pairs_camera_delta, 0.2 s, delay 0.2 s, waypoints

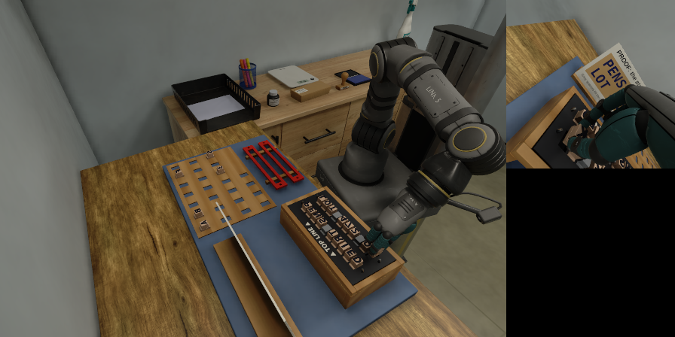R 220 136 508, -12 69 71, -88 25 -39, 1, tips 18 26 105, 19 51 106, 5 28 69. Base. Camera 550, -1 -76 -65

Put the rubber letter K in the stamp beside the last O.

position x=-1 y=+5 z=+6 rotation rx=+0.2 ry=+1.2 rz=+1.7 grip=-1 thumb thumb_x=+0 thumb_y=+5 thumb_z=-1 index index_x=+0 index_y=-5 index_z=-1 middle middle_x=+0 middle_y=+0 middle_z=+0 | base forward=+0 left=+0 turn_left=+0.0
